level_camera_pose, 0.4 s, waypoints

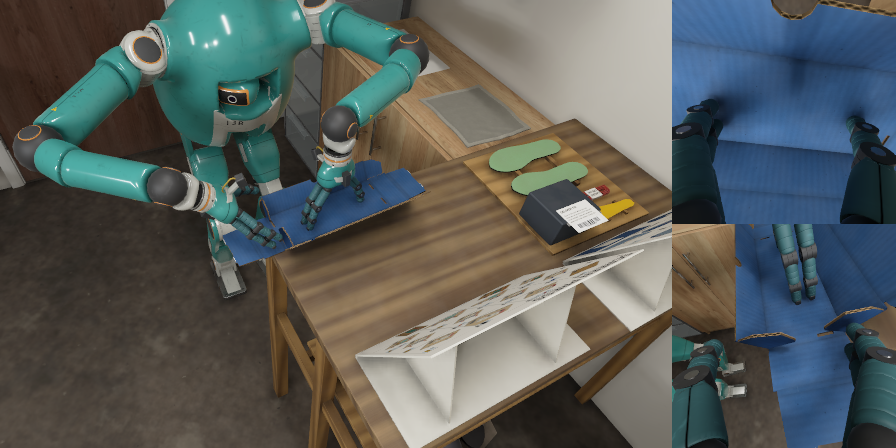R -106 813 746, 69 64 34, 38 8 -92, 126, tips 0 -75 145, 12 72 147, -12 74 147. L 52 840 797, 2 100 -5, 82 1 58, 126, tips 0 76 145, 12 -75 146, -12 -74 146. Base. Camera 1716, 5 74 67, 100 -7 0
R473703436569564534538508408126t500500500i500500500m500500500 L513710449502600495582501558126t500500500i500500500m500500500 B500500500

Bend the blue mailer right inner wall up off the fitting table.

R453706431578550539543505410126i500502500 L513712450503600496582500558118t500495503i500511503
